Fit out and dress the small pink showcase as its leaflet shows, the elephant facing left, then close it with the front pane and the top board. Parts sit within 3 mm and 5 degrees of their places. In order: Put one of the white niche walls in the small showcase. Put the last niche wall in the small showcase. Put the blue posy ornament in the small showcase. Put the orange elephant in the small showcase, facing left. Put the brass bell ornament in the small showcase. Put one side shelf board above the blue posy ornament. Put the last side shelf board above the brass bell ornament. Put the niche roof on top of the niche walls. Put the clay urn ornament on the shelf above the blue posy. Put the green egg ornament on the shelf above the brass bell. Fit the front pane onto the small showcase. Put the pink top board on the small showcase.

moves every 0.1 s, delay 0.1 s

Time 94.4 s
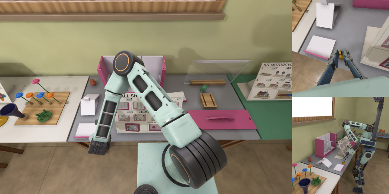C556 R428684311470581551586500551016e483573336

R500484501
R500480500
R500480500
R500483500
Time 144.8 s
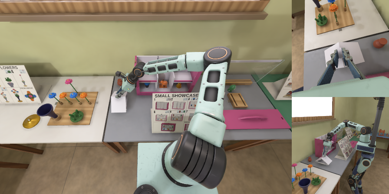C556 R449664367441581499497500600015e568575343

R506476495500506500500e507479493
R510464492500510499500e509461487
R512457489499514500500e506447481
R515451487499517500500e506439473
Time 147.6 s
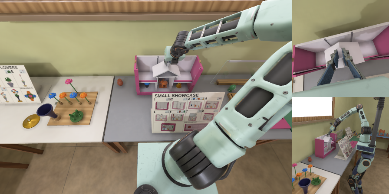C556 R534624404498581558600500503015e577518301

R500501503
R500499500500501500500
hold
hold
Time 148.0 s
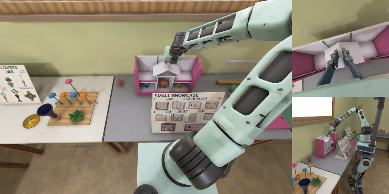C556 R534625406500581558600500500015e576520304

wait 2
R499500501
R499502503
R500503504
R500503504
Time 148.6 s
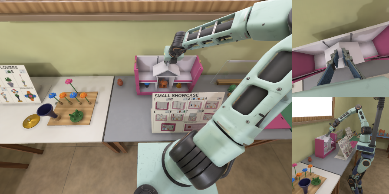C556 R534625406500581558600500500015e576520305

R499503503
R498503504501500500500
R499503503
R500504501
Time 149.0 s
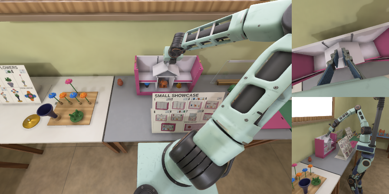C556 R534627408500581558600500500015e576522307

R500504500
R500504500
R500503500
R500503500
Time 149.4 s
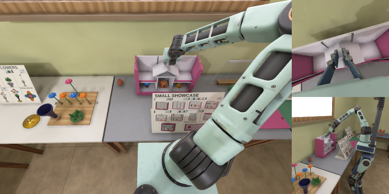C556 R534629409500581559600500500015e576523308

R500503499
R500499500
hold
R500499500
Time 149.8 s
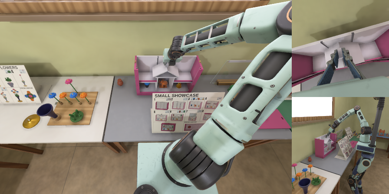C556 R534630409500581559600500500015e576523309

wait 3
R500499499500500500540
R500500499500500500540
R500500500500500500540
R500501500500500500540
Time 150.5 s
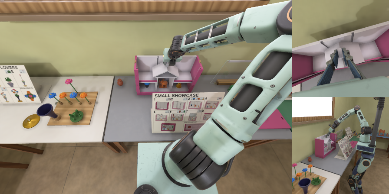C556 R534630409500581559600500500022e576523309

R500500500500500500540
R500500500500500500529
hold
hold
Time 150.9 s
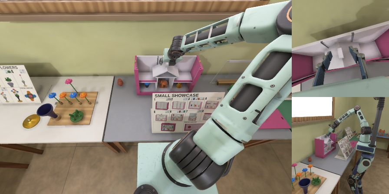C556 R534630409500581559600500500076e576523309

hold
R500494496
R500485491
R492475493501499498500
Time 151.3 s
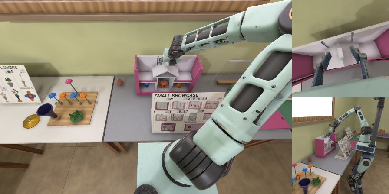C556 R534627407500581559600500500077e575521306

R479469500502498497500
R466469506503498496500
R458472508504498496500e478492507
R452477507503497497500
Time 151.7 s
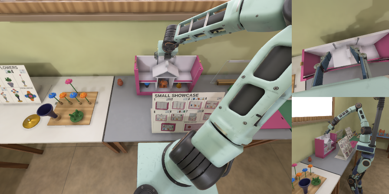C556 R523615408502579562600495503077e569515304

R451482506502497498500
R448487504
R446492502501499500500
R447498501501498501500e477509522
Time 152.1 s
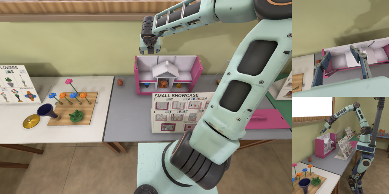C556 R501608410502577564600493506077e559515310

R446502500500498501500e477513524
R447507500499499501500e473515525
R448512500499500501500e471517525
R449517500498500502500
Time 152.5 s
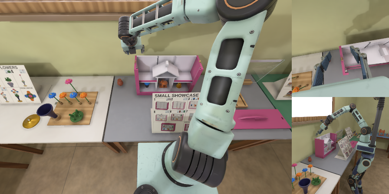C556 R474610410500578563600494507077e544522324

R452523500497500502500
R457530500497500501500
R462537501497501501500
R468542503496501502500
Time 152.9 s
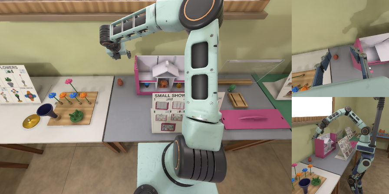C556 R457621410499581559600496507077e533530332

R474546503495501501500
R479549504494501501500e480537519
R483552504494501501500e483540518
R488552505493502502500
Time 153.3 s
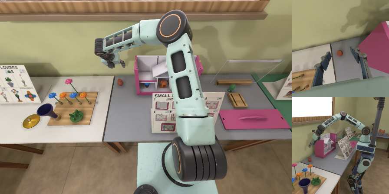C556 R446642411500586552600497504077e521546341

R491552505493502502500
R493551505492501501500
R495548505492500501500
R498539505493501501500
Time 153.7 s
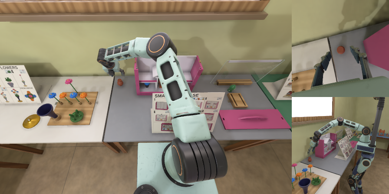C556 R442665413500591541600499502077e513564347

R500527504495501501500
R500515502497500501500
hold
hold
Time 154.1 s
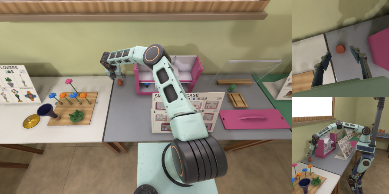C556 R441675415500594534600500501077e510575348

hold
R500500500
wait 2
R499509502
R499518504
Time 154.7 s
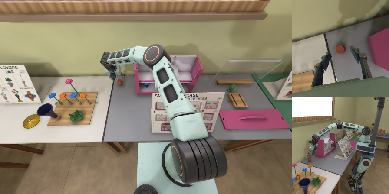C556 R441675415500594534600500501077e510575348

R499523505
R500524505
R500522504
R499520504
